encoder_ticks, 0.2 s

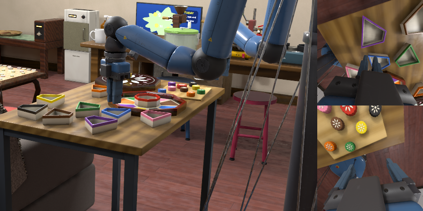R joints 34 -1 110 0 -109 -34, 366 -409 87, 0 0 -100, 0 -100 0, 94. L joints 1 5 103 0 -108 70, 464 223 91, 0 -1 -100, 95 -31 1, 16. Torso joints 681. Base. Camera -384 1455 480, 47 -84 -26, -87 -50 5
2436,2040,3295,2047,810,1660,94,2063,2109,3224,2053,814,2850,16,681,0,0,2048

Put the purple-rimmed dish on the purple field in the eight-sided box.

2435,2040,3294,2047,810,1660,94,2146,2098,3237,2047,811,2800,16,681,0,0,2048
